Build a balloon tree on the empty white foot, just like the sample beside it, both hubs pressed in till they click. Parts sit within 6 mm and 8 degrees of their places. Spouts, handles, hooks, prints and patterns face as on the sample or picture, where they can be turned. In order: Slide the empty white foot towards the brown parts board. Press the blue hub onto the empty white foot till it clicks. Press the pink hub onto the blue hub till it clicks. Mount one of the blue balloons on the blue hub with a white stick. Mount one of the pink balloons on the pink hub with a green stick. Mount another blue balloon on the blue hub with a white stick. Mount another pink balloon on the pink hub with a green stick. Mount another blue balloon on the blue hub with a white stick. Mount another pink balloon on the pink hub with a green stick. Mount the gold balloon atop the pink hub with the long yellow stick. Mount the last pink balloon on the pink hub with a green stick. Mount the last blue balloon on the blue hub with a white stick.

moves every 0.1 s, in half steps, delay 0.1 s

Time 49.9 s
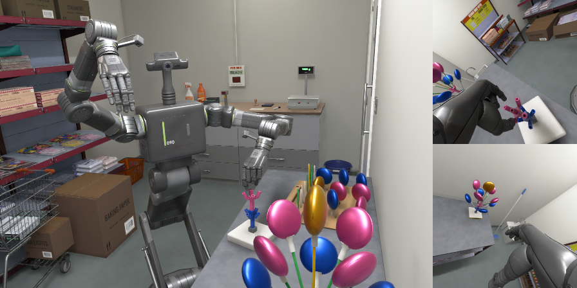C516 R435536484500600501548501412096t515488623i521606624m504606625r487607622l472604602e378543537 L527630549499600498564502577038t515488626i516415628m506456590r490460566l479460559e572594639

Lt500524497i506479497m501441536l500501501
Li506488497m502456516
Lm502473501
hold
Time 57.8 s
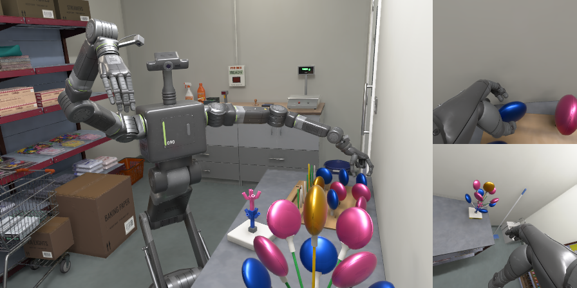C516 R435536484500600501548500412096t515488623i521606624m504606625r487607622l472604602e378543537 L665660629500594466400500500051t515486624i523420625m506420625r490460566l479461560e573593679

L498514498t500495500i500504500m500504500
Lt500501500i500501500m500501500
L496500500m500499500
hold
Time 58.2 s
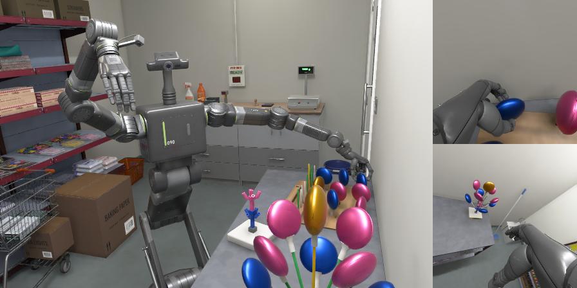C516 R435536484500600501548500412096t515488623i521606624m504606625r487607622l472604602e378543537 L665663629500594466400500500046t515484624i523423625m506423625r490460566l479461560e573594678

Li500499500
L498496500
Lt501488500i498507500m498507500
hold
Lt501490500i498507500m498507500
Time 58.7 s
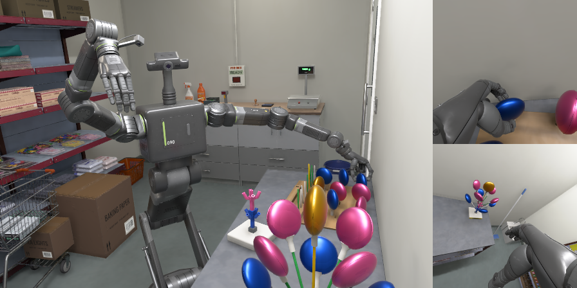C516 R435536484500600501548501412096t515488623i521606624m504606625r487607622l472604602e378543537 L665663629500594466400500500039t516479625i522425626m505425625r490460566l479461560e573594678

Lt501494500i499506500m499505500
Lt501491499i499508499m499507499
Lt501487498i499509499m500508499
Lt501486498i499510498m500508499
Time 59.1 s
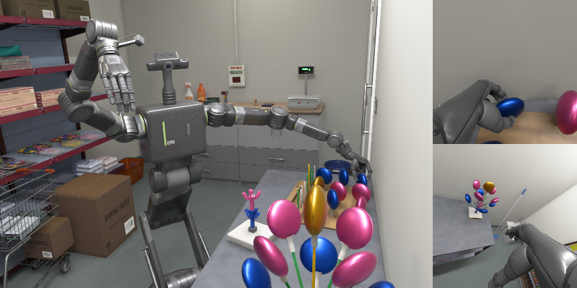C516 R435536484500600501548500412096t515488623i521606624m504606625r487607622l472604602e378543537 L665663629500594466400500500032t516477625i521429626m503430626r490460566l479461560e573594678

Lt501485497i500510497m501508498
Lt500485497i500509498m501508497
Li500509498m502507497
hold
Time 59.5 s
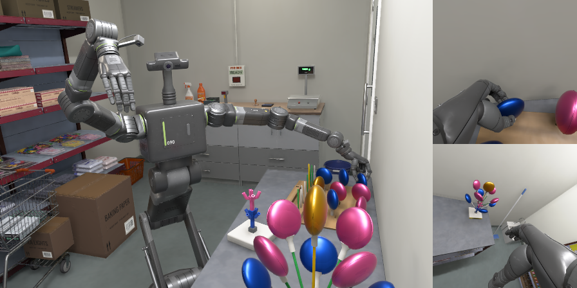C516 R435536484500600501548500412096t515488623i521606624m504606625r487607622l472604602e378543537 L665663629500594466400500500029t517476626i521432625m504432625r490460566l479461560e573594678

hold
L498482500
L498466500
L498440502
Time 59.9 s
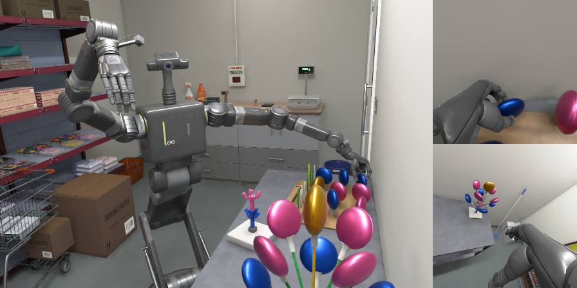C516 R435536484500600501548501412096t515488623i521606624m504606625r487607622l472604602e378543537 L665662628500594466400500500028t516476626i521432625m505433625r490460566l479461560e573593679

L494420504502504502500
L490402510506516506500
L485392515510532510500
L477390521513544511500
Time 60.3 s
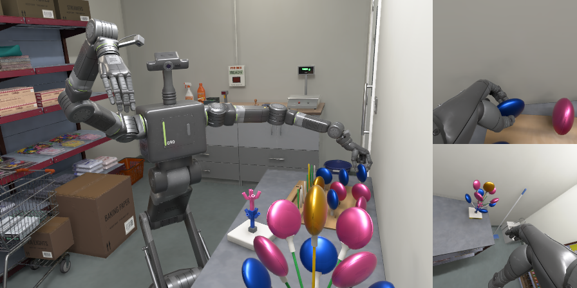C516 R435536484500600501548500412096t515488623i521606624m504606625r487607622l472604602e378543537 L664647630496595468400498506028t516476626i521432625m505433625r490460566l479461560e572588683

L467396530513550511500
L456408538513554511500
L448422543511554512500
L442436547508554510500
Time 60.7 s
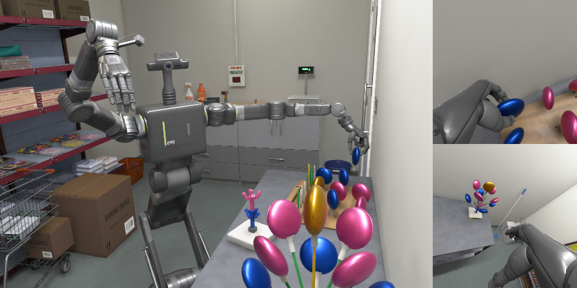C516 R435536484500600501548501412096t515488623i521606624m504606625r487607622l472604602e378543537 L657628636480596480408489538028t516476626i521432625m505433625r490460566l479461560e572583684

L436450549504556510500
L432466551502556508500
L430478551500558508500
L433490553498556506500
